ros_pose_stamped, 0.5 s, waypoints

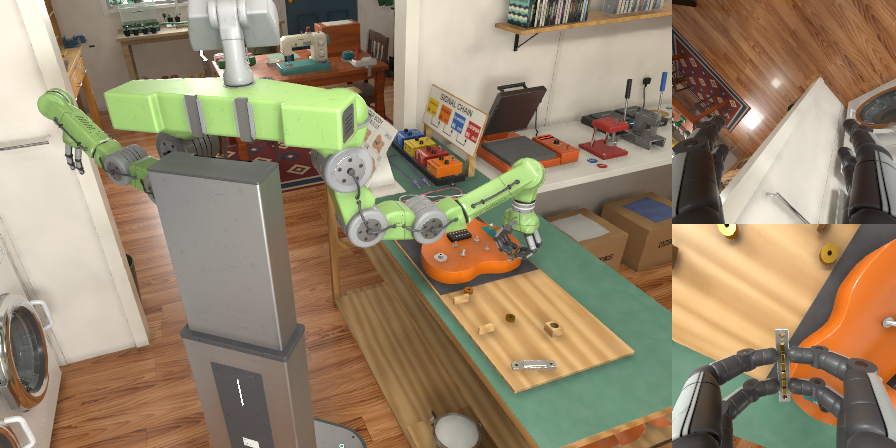R 402 -594 103, 0 0 -100, 36 93 -1, 8, tips 18 -12 130, 18 11 130, -18 12 130, -18 -12 130. L 332 791 306, 49 23 -84, -87 19 -45, 126, tips 18 74 147, 18 -74 147, -18 -74 147, -18 74 147. Base. Camera -885 -552 966, 79 31 -52, 33 -94 -5
right_pose: {position: {x: 0.4020, y: -0.5945, z: 0.1028}, orientation: {x: -0.183, y: -0.983, z: 0.002, w: 0.001}}
right_gripper: {position: 0.0077}
right_thumb: {thumb_x: 0.0180, thumb_y: -0.0124, thumb_z: 0.1296}
right_index: {index_x: 0.0184, index_y: 0.0113, index_z: 0.1298}
right_middle: {middle_x: -0.0184, middle_y: 0.0117, middle_z: 0.1299}
right_ring: {ring_x: -0.0184, ring_y: -0.0122, ring_z: 0.1304}
left_pose: {position: {x: 0.3319, y: 0.7907, z: 0.3058}, orientation: {x: -0.631, y: 0.722, z: -0.076, w: 0.273}}
left_gripper: {position: 0.1261}
left_thumb: {thumb_x: 0.0184, thumb_y: 0.0740, thumb_z: 0.1466}
left_index: {index_x: 0.0184, index_y: -0.0741, index_z: 0.1465}
left_middle: {middle_x: -0.0184, middle_y: -0.0741, middle_z: 0.1465}
left_ring: {ring_x: -0.0184, ring_y: 0.0741, ring_z: 0.1465}
base: {forward: 0.0000, left: 0.0000, turn_left: 0.000}

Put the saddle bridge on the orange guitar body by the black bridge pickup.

right_pose: {position: {x: 0.4577, y: -0.4970, z: 0.1019}, orientation: {x: -0.383, y: -0.924, z: 0.005, w: 0.002}}
right_gripper: {position: 0.0000}
right_thumb: {thumb_x: 0.0181, thumb_y: -0.0055, thumb_z: 0.1254}
right_index: {index_x: 0.0184, index_y: -0.0007, index_z: 0.1227}
right_middle: {middle_x: -0.0184, middle_y: -0.0012, middle_z: 0.1227}
right_ring: {ring_x: -0.0184, ring_y: 0.0019, ring_z: 0.1222}
left_pose: {position: {x: 0.3318, y: 0.7909, z: 0.3049}, orientation: {x: -0.631, y: 0.723, z: -0.076, w: 0.272}}
